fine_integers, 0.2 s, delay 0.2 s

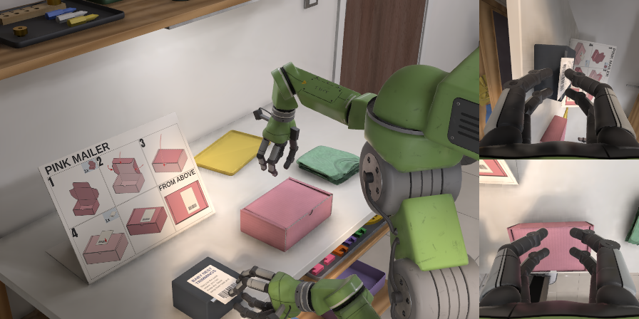R 715 -138 151, 12 2 -99, 18 -98 0, 33, tips 19 -25 147, 18 25 146, -18 25 147, -18 -25 146. L 443 211 77, 87 35 -34, 32 13 94, 17, tips 18 15 147, 18 -18 147, -18 -18 147, -18 18 146. Base. Camera -371 887 993, 67 -56 -48, -64 -77 0
71549,-13763,15079,-31092,-2806,-1901,3313,1885,-2460,14666,1842,2453,14629,-1842,2535,14676,-1842,-2510,14637,44269,21129,7727,12096,17840,12472,1737,1838,1527,14691,1842,-1810,14670,-1842,-1823,14681,-1842,1823,14643,0,0,0

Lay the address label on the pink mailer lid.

71529,-13736,15092,-31090,-2806,-1916,3313,1888,-2469,14665,1842,2469,14610,-1842,2586,14671,-1842,-2552,14632,45249,21519,7752,12111,17846,12446,173,1837,570,14695,1842,-1041,14673,-1842,-929,14688,-1842,1053,14646,13,-15,-2
